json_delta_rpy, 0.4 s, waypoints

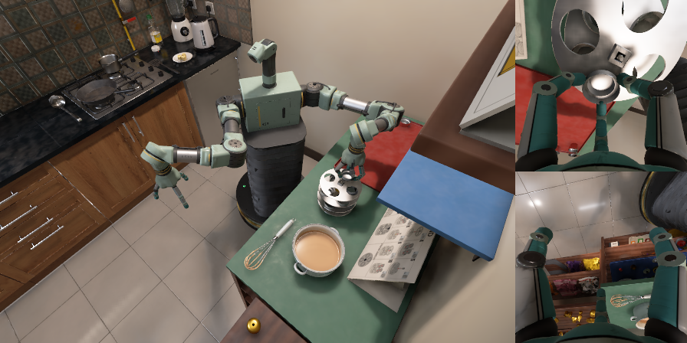R 427 -485 188, 0 0 -100, 0 100 0, 142, tips 0 -82 147, 71 41 147, -71 41 147. L 461 254 155, 1 0 -100, 5 -100 0, 53, tips 0 34 146, 30 -17 146, -31 -18 146. Base. Camera 1110 -201 1069, -63 6 -77, 17 98 -6

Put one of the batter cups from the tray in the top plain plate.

{"right": {"position": {"x": 0.6, "y": 0.0, "z": -0.4}, "rotation": {"roll": 0.0, "pitch": -0.1, "yaw": 0.0}}, "left": {"position": {"x": 0.0, "y": 0.0, "z": 0.1}, "grip": 0.43, "thumb": {"thumb_x": 0.0, "thumb_y": 3.5, "thumb_z": 0.1}, "index": {"index_x": 3.0, "index_y": -1.4, "index_z": 0.1}, "middle": {"middle_x": -3.0, "middle_y": -1.5, "middle_z": 0.1}}, "base": {"forward": -0.3, "left": 0.5, "turn_left": 0.0}}
